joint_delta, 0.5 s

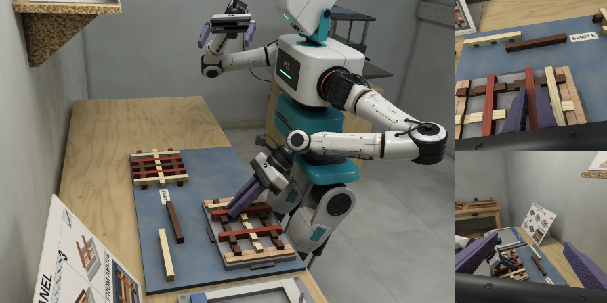R joints 72 16 -31 126 -113 76 33, 395 86 435, 38 89 -23, 90 -42 -12, 128. L joints 103 104 -119 135 -134 50 48, 423 408 57, 66 3 -75, 4 -100 0, 15. Torso joints 362. Base. Camera 686 1284 706, -23 -86 -46, -97 23 6

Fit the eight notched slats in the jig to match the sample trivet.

R500500499499500500499500 L491491482491475484519485 B500500500
